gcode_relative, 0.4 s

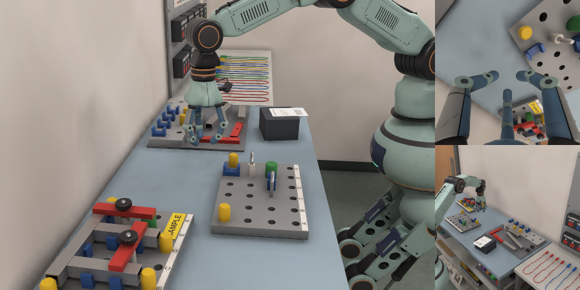R 571 293 968, 2 4 -100, -41 91 3, 36, tips 0 -26 146, 22 13 146, -22 13 146. Base. Camera 425 1221 1370, 11 -91 -41, -99 -12 0

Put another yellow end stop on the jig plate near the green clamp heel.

G91 G1 X32.0 Y-87.5 Z4.2 A-0.5 B0.4 C1.4 S35.9
